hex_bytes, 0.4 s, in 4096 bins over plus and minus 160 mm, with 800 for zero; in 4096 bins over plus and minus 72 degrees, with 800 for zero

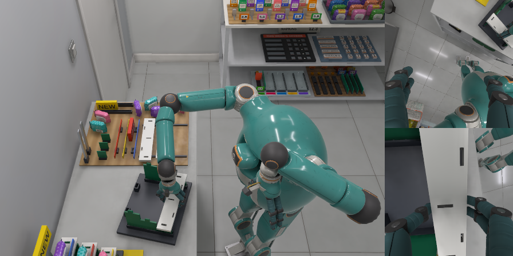R -107 1449 930, 4 100 0, 97 -4 -23, 54, tips 0 -36 145, 12 36 146, -12 36 147. L 203 1021 642, 0 100 0, -40 0 92, 126, tips 0 75 145, 12 -74 147, -12 -74 147. Base. Camera 1543, -1 73 69, 100 1 0

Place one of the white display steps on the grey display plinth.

7F77F78D7800800800AFB800800800800800800800800800800800800800800800000800800800800800800800800800800800800
